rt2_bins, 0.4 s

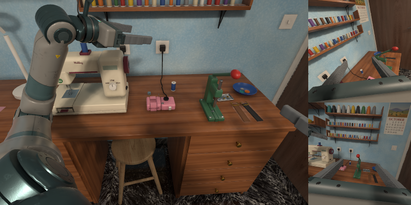R 584 -18 324, 61 79 -7, 79 -62 -5, 128. L 533 500 409, 96 -4 -26, -8 -98 -16, 96. Camera 119 59 572, 60 53 -61, 66 -75 0

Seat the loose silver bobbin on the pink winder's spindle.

0 128 128 128 128 128 128 0 172 135 66 111 160 170 99
